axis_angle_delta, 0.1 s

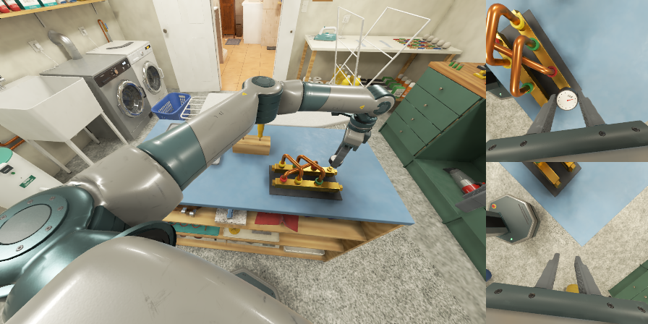R 569 -382 234, 0 0 -100, 86 -50 0, 36. L 692 -92 116, 0 0 -100, 100 -4 0, 49. Base. Head 28 49. Camera 125 34 618, 57 31 -76, 48 -88 0

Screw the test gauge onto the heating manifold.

right position: 0.0 0.3 0.0
left position: 0.0 0.2 0.0; rotation: -0.94 -0.33 -0.09 0.1; gripper: 3.9
base: 0.0 0.0 0.0
